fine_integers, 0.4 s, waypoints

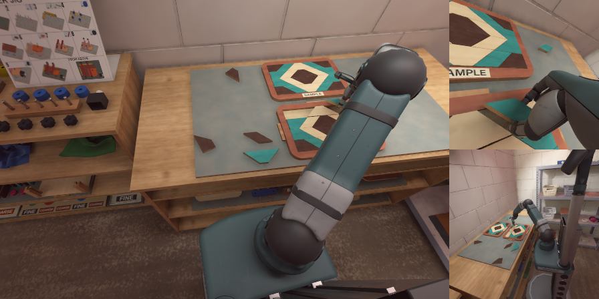R 532 -475 71, -1 15 -99, 58 -80 -13, 21, tips 16 23 124, 15 72 125, 6 45 63. Base. Head -13 57. Camera 8 157 712, 53 -12 -84, -22 -98 0
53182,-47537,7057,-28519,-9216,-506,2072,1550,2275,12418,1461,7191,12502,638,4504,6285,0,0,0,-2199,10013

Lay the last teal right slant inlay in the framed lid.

53075,-47627,5544,-28563,-9253,-564,623,1547,2726,12335,1516,6797,12413,638,4454,6535,-2,0,-1,-2190,10004
